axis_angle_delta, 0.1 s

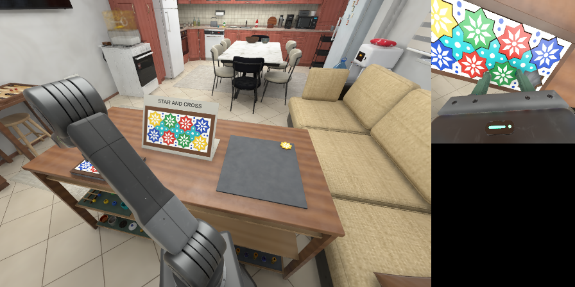R 537 369 39, 0 1 -100, -4 -100 -1, 58. Base. Camera -85 -16 633, 75 -16 -64, -21 -98 0

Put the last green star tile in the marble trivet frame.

position: 0.1 0.0 0.0; gripper: 6.8
base: 0.0 0.0 0.0
